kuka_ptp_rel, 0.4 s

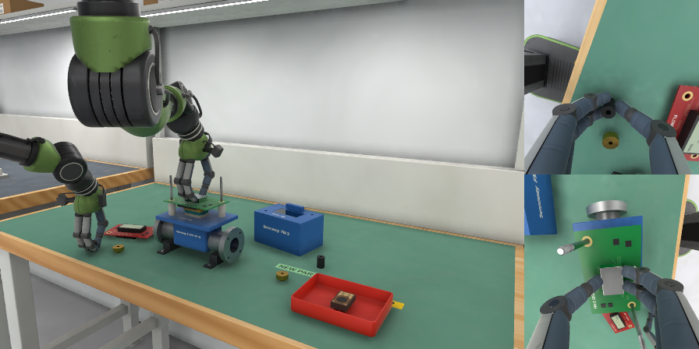R joints -26 0 92 -24 -59 -140, 495 -61 155, 0 0 -100, -99 13 0, 25, tips 0 -20 145, 12 21 146, -12 21 146. L joints -11 -14 82 -29 -34 -137, 392 189 19, 0 0 -100, 97 23 0, 7, tips 0 12 145, 12 -10 146, -12 -13 146. Torso joints 837. Base. Camera -292 -606 404, 89 42 -21, 42 -91 0

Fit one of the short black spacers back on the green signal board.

R: PTP_REL {A1 0.03, A2 -0.05, A3 0.39, A4 0.09, A5 -0.29, A6 -0.19}
R: GRIP(28.2)
R: SET_thumb({thumb_x 0.0, thumb_y -16.8, thumb_z 4.8})
R: SET_index({index_x 0.0, index_y 14.2, index_z 3.9})
R: SET_middle({middle_x 0.0, middle_y 14.2, middle_z 3.8})
L: PTP_REL {A1 -0.28, A2 -1.08, A3 4.05, A4 2.21, A5 -2.58, A6 -2.76}
L: GRIP(0.0)
